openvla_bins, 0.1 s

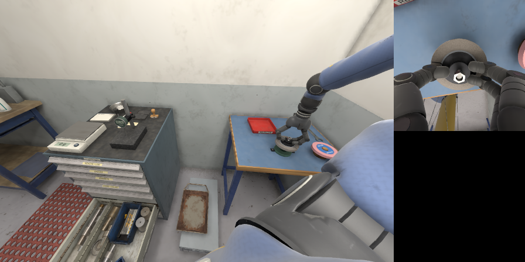R 548 62 791, 1 79 62, 93 22 -29, 34, tips 0 -30 158, 15 26 158, -15 27 160. Base. Head -32 38. Camera 629, 0 -78 -62

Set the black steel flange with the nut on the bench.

128 126 126 128 128 128 31 128 128 128 128 128 128 128 128 128 128 128 128 128 128
